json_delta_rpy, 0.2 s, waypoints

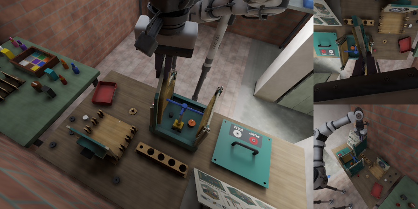R 724 82 476, 0 0 -100, 27 -96 0, 7. Base. Camera 975 181 748, -50 -22 -84, -44 90 3

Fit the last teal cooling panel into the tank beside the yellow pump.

{"arm": {"position": {"x": -17.7, "y": 35.9, "z": 10.0}, "rotation": {"roll": 0.1, "pitch": 0.3, "yaw": 17.0}, "grip": 0.00}, "base": {"forward": -0.2, "left": 0.3, "turn_left": 0.0}}
